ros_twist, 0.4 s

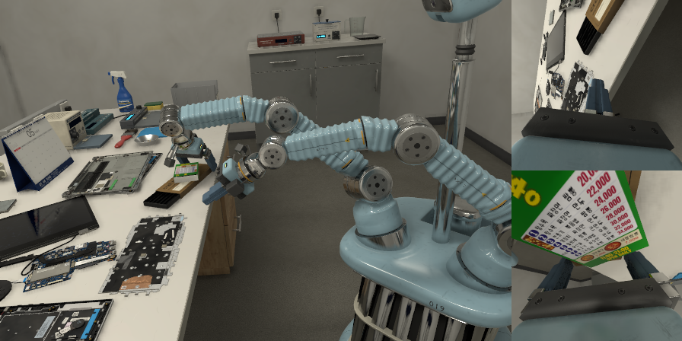R 354 -664 740, -47 -21 -85, 41 -91 0, 94. L 513 -413 765, 51 -65 -56, -55 26 -80, 0. Camera 1030 343 1231, -62 -67 -40, -71 70 -8

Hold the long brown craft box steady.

right_twist: {linear: {x: 0.000, y: 0.000, z: 0.000}, angular: {x: 0.00, y: 0.00, z: 0.00}}
right_gripper: {position: 0.082}
left_twist: {linear: {x: 0.001, y: 0.001, z: 0.001}, angular: {x: 0.00, y: 0.00, z: 0.00}}
left_gripper: {position: 0.000}
